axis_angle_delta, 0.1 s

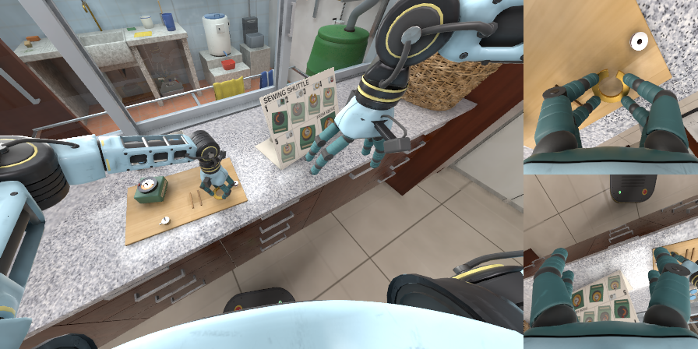R 351 -216 316, 0 0 -100, 0 100 0, 112, tips 19 -66 131, 19 66 131, -19 66 131, -19 -66 131. L 492 92 43, 0 0 -100, -41 -91 0, 31, tips 19 24 130, 19 -23 130, -19 -23 130, -19 24 130. Base. Camera 128 -12 590, 60 -9 -79, -14 -99 0

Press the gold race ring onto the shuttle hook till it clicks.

right position: 0.0 0.0 0.0
left position: 0.0 0.0 1.3; rotation: 0.12 0.97 0.23 0.1; gripper: 1.6; thumb: 0.0 -0.8 -0.2; index: 0.0 1.3 -0.4; middle: 0.0 1.3 -0.4; ring: 0.0 -1.3 -0.4
base: 0.0 0.0 0.0
